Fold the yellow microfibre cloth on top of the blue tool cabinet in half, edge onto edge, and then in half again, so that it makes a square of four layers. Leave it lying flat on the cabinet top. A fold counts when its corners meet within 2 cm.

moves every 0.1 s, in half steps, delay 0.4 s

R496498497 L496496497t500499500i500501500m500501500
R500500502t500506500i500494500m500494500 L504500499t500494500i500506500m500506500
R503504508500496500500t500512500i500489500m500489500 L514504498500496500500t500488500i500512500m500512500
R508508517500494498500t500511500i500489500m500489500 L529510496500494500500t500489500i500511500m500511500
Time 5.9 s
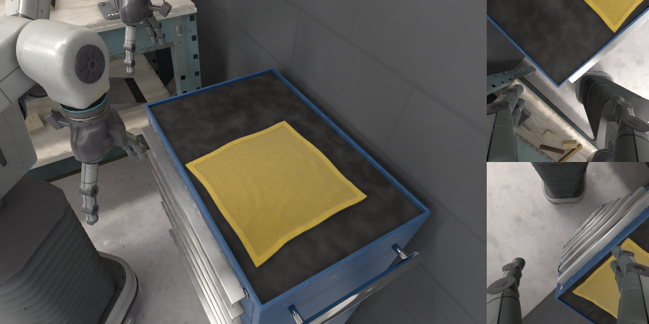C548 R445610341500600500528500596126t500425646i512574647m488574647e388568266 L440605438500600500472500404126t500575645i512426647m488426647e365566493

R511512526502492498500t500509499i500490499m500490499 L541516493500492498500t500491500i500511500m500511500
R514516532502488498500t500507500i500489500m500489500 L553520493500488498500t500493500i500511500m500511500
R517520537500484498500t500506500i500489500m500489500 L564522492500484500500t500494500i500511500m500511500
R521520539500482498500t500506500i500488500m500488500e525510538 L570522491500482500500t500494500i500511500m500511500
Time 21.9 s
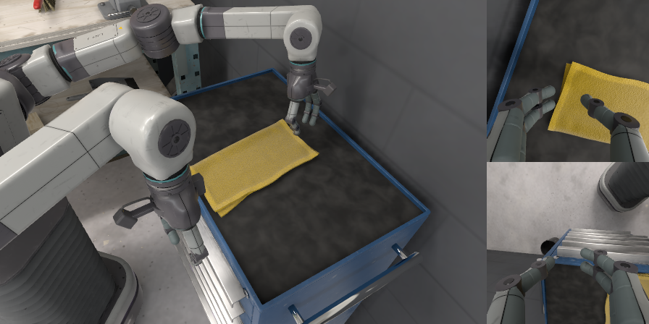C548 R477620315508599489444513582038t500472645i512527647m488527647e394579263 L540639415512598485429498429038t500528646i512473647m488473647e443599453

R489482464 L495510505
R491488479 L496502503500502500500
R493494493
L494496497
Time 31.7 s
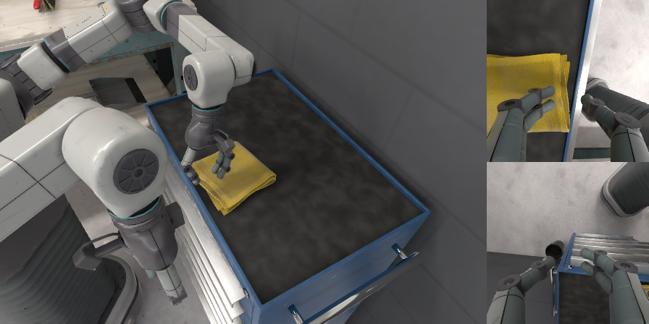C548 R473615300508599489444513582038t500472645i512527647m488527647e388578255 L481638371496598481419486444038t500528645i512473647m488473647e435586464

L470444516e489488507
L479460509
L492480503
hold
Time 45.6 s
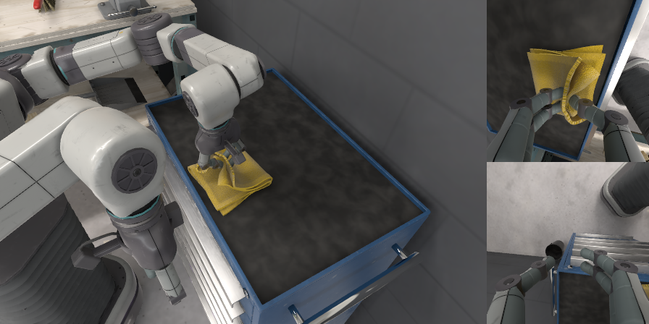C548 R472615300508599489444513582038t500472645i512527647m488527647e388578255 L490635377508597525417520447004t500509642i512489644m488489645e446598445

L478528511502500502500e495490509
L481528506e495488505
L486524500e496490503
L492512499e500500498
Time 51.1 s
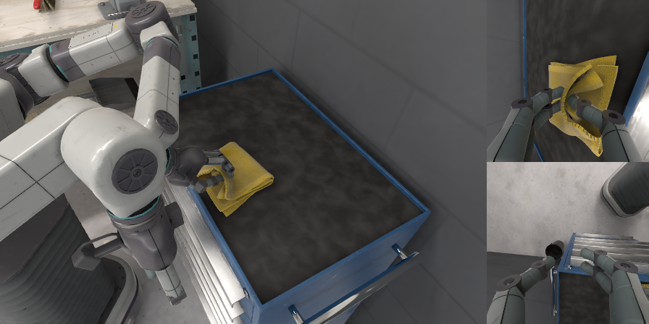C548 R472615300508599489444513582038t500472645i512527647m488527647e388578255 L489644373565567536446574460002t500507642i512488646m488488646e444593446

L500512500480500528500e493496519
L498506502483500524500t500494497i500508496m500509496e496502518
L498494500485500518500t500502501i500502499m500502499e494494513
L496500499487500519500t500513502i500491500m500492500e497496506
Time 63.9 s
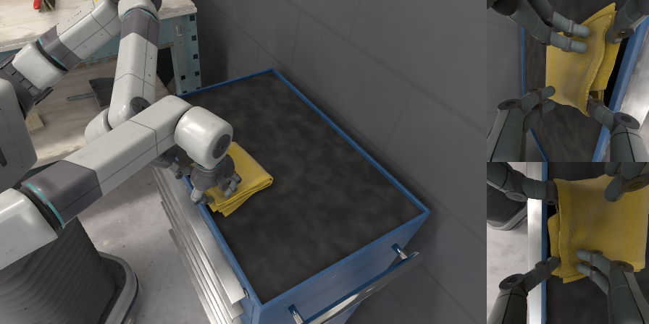C548 R487650365504598522581484556022t500481644i512519645m488520645e409589291 L477644386566567534445574461038t500528646i512473647m488473647e434576455

Rt500505499i500494499m500494499e510524501
Rt500506499m500494499e515544494
Rt500507498i500493498m500493498e515556490
Ri500493498m500493498e515560494
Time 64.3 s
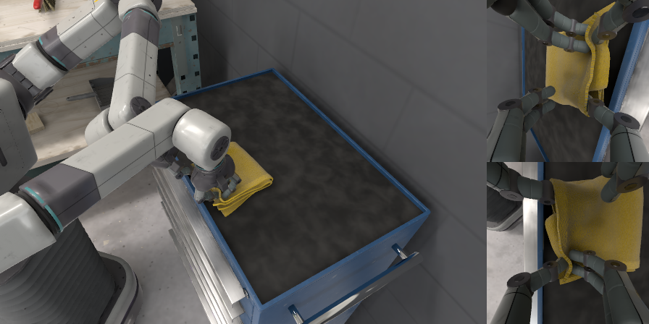C548 R487651366507597524581480555000t500492640i512509643m488510643e408589290 L477644386566567534445574461038t500528646i512473647m488473647e434576455

Rm500493498e516566500
Rt500508497i500492498m500492498e510554501
R500500500503500496500i500491497m500492497
R502498502t500509496m500491497e502518502
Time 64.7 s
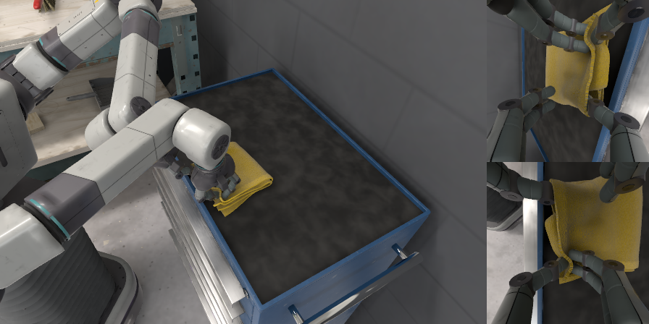C548 R487650366507597524581480556000t500493642i512509644m488509644e411599287 L477644386566567534445574461038t500528646i512473647m488473647e434577456

R502498502t500510495i500491496
R502498502500500498500
Ri500490496m500491496
hold
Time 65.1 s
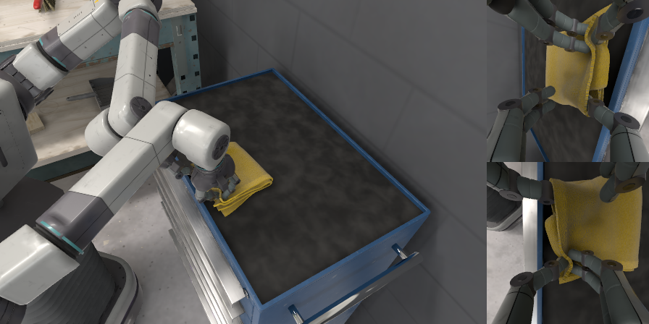C548 R488650366508597525581479555000t500493642i512508645m488509645e412606286 L477644386566567534445574461038t500528646i512473647m488473647e434577456

hold
hold
hold
R496492499
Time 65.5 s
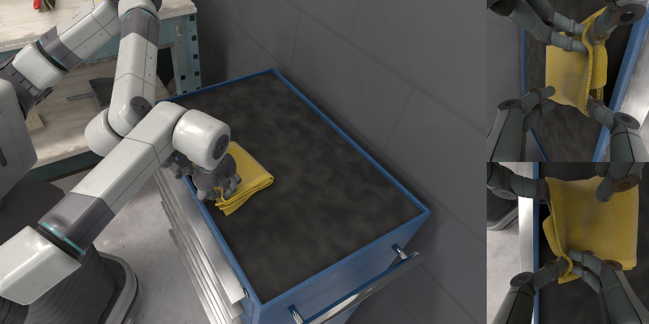C548 R488650366509596525580478555000t500493642i512508645m488508645e412607287 L477644386566567534445574461038t500528646i512473647m488473647e434577455

R496482499
R500472500
R504468501
R504472501
R506478499
R504486499
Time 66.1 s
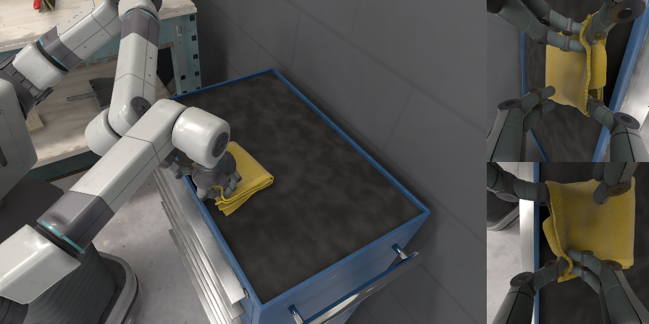C548 R488648367509596525580478555000t500493642i512508645m488508645e412607287 L477644386566567534445574461038t500528646i512473647m488473647e434577455

hold
hold
R496496499
hold
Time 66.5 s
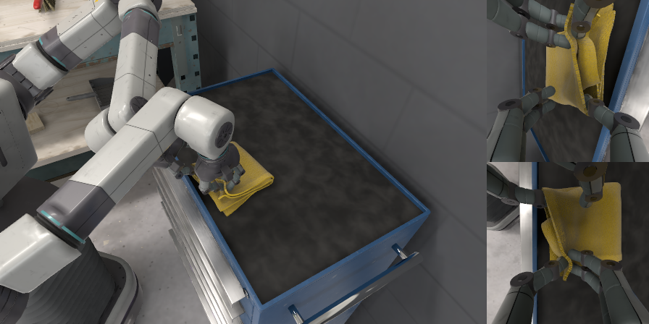C548 R490643367509596525580478555000t500493642i512508645m488508645e412604290 L477644386566567534445574461038t500528646i512473647m488473647e434577455

hold
hold
L496496497
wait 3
R501496494503500496500 L498496502
R504498488505500495500 L497496504
R504500486 L497496504
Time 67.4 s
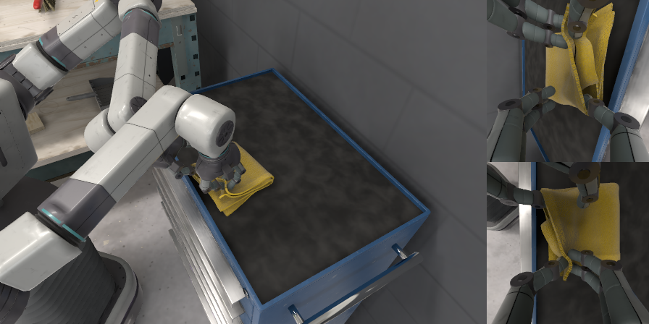C548 R490643367509596525580478555000t500493642i512508645m488508645e412604290 L477644386566567534445574461038t500528646i512473647m488473647e434577455

R504500486502500498500 L496498503
R504500488 L495498505
R503502490 L496496503
R501500494
hold
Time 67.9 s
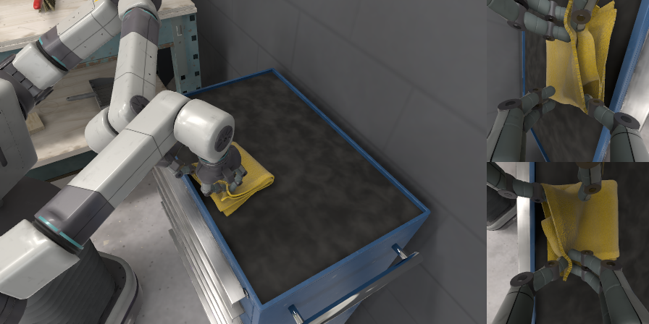C548 R492643365511596527580475555000t500493642i512508645m488508645e412605288 L477644386566567534445574461038t500528646i512473647m488473647e433577456

hold
R495504495 L494500499
R493512493 L492500501
R491514493 L494500501
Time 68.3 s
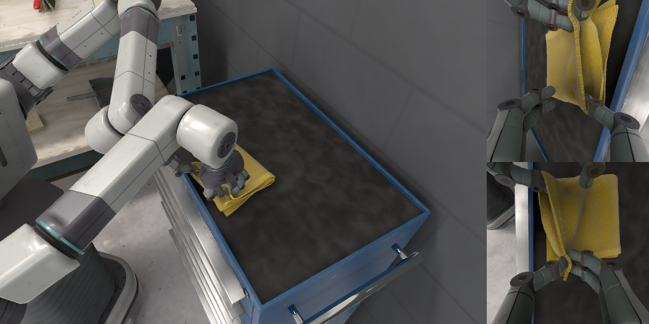C548 R493644364512595528580474555000t500493642i512508645m488508645e412606287 L477644387566567534445574461038t500528646i512473647m488473647e433577457

R493510493498500502500t500510496 L494498499
R497504496493500509500t500506498i500495498m500495498 L496498497
R498498500487500519500t500498501i500501500m500501500 L497498494t500501499
R500494502485500522500t500487502i500512501m500511501 L491496491
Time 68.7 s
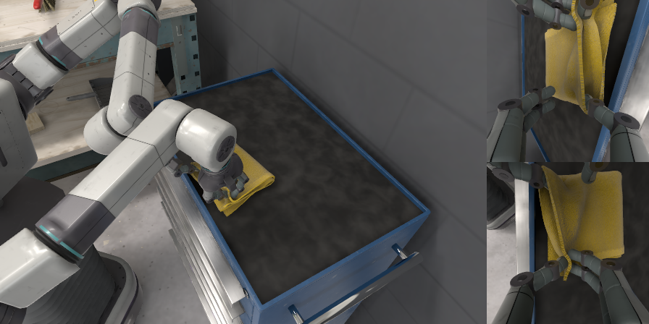C548 R492646363512595528580474555000t500493642i512508645m488508645e412607286 L476644387566567534445574461038t500528646i512473647m488473647e433577457

R498494500483500524500t500479502i500519501m500519501 L486492486e508502487
R489492494485500522500t500480502i500518501m500518501 L480488483
R479492487488500517500t500490501i500510500m500510501 L474486482t500500501
R472494480491500511500 L470484480498500502500
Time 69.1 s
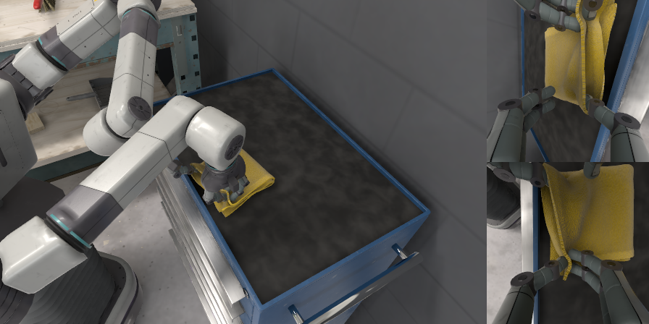C548 R492648363502598521582486556001t500491643i512509646m488510645e413606291 L476645387566567534445574460038t500528645i512473647m488473647e433577456

R469492478495500507500 L468480480497500504500
R471480478500500500500t500501500 L470472484495500507500
R474466480505500491500e498486437 L471464490492500513500
R474452480508500485500e492478426 L478456499490498517500
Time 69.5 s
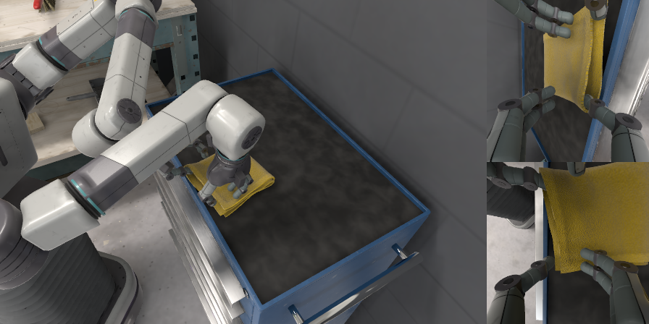C548 R490647361488599511582504556039t500471646i512527646m488527647e413603307 L472643384566567534445574460039t500529645i512473647m488473647e434575453

R471444476508500483500 L489450507491498519500
R463440459509498477500 L501446522491498523500e488514543
R451440441510498473500 L509446540490498529500e486524557
R441446430510500471500 L515450554490496531500e482526558
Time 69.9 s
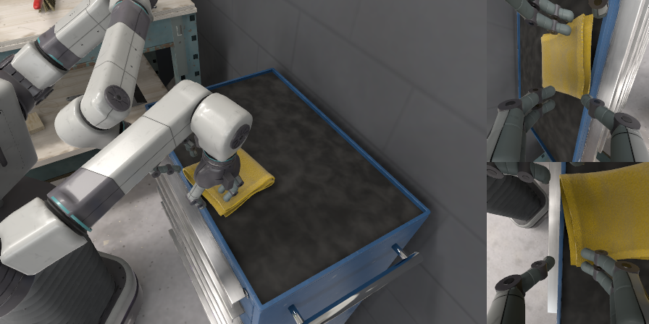C548 R484642357490599512583501556039t500472646i512527646m488528647e413602296 L465637381561573530440567457038t500529646i512473647m488473647e432573454

R439452429510500471500 L519456557490496529500e475514553
R442458432509498477500 L519460557491498525500e472506543
R450460439506498483500 L516462550493498519500e476498529
R460470452503500490500 L511470540496498514500e482494518
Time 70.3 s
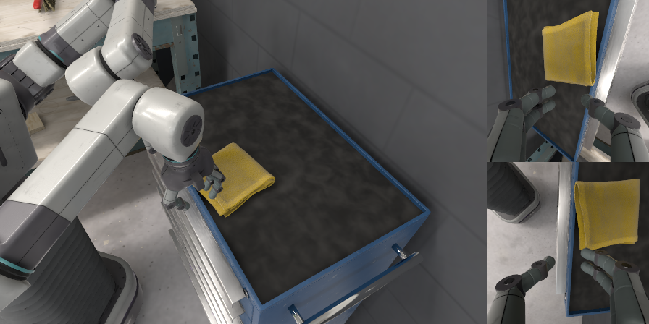C548 R476630347509598518581482557038t500472646i512528646m488528647e407597273 L466626387545586525429551451038t500529646i512473647m488473647e429576464

R474476468503500496500 L505476525e487492508
R486488486 L501488510e496496501
R495494495 Le501496496
hold
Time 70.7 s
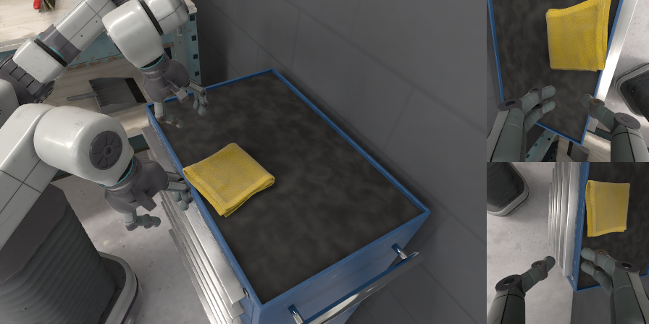C548 R465621333525594524576465555038t500472646i512527646m488528647e394598250 L470618399528594520423535447038t500529646i512473647m488473647e423578474

hold
L496496499
hold
hold
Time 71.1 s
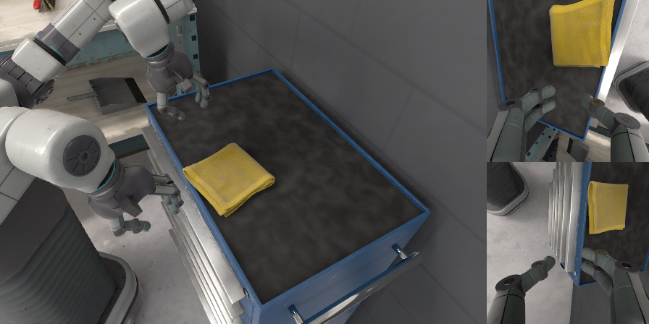C548 R463619330526593525576465555038t500472646i512528646m488528647e390598246 L471617401527594519422534447038t500529646i512473647m488473647e420576476

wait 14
R505504507500500502500 L508504501
R516514518499500504500 L520514503
R528526534497500508500 L536524503
R538532545496500512500 L548530504
R547536555496500518500 L560536506
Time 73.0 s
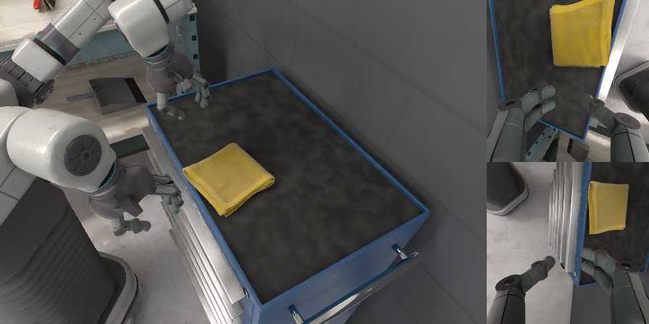C548 R463619330525593525576465555038t500472646i512528646m488528647e390598246 L471617401527594520422534447038t500529646i512473647m488473647e420576476

R553538559493500519500 L564538506e524518485
R552542563493500519500 L564538506e526520483
R550546561493500519500 L562542506e527520481
R542550550493502519500 L554546505
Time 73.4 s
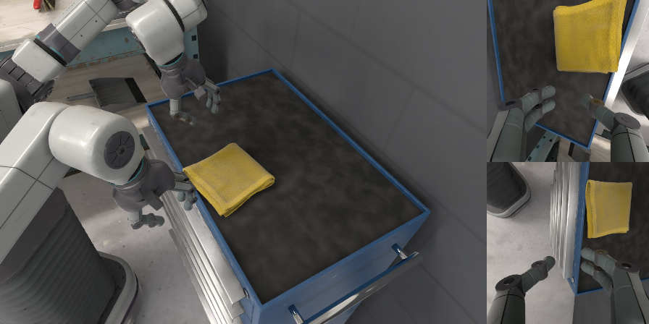C548 R471626338518596523578472556038t500472646i512527646m488528647e400599259 L480623402527594520422534447038t500529646i512473647m488473647e423578474

R533554539496502518500 L544552502
R519548523497500510500 L528548502
R505538507499500504500 L510536499
R491524495500500500500e502510498 L500524498
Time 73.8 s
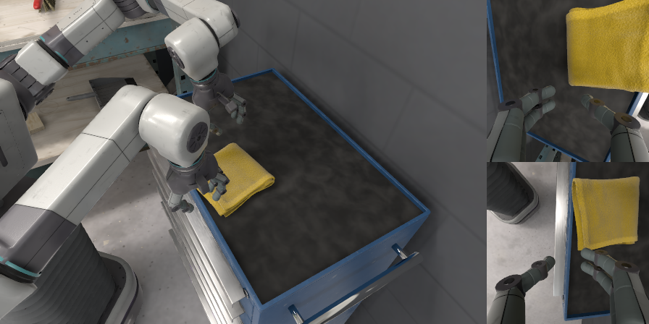C548 R481634350504598518581486557038t500472646i512528646m488528647e408599276 L493631404527594520422533447038t500529646i512473647m488473647e427581472

R483516490 L498518498
R483510490 L498510500
R489508492 L500506502
R492508497 L502502502
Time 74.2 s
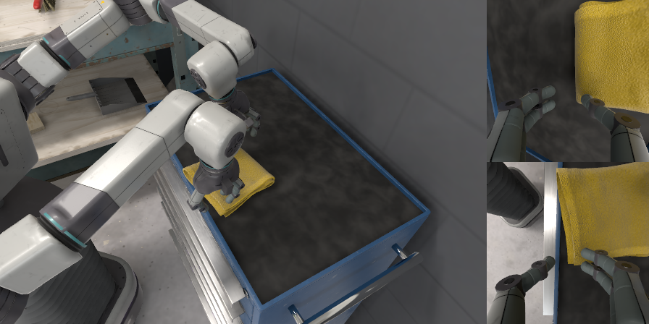C548 R486645356494599516582496557038t500472646i512528646m488528647e412604289 L500642404527594520422533447038t500529646i512473647m488473647e430584470

R494506497 L503498504
R496504497 L505496505
L505496505
Ri500499500m500499500 L507496505
